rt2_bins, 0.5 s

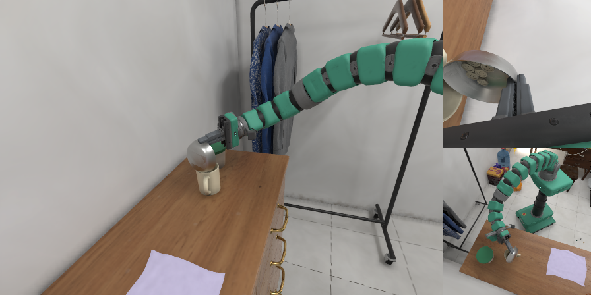R 657 519 197, -7 99 -12, -22 10 97, 2. Camera 31 692 484, 84 -32 -44, -39 -92 -8

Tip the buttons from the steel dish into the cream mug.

0 135 116 124 157 145 129 255
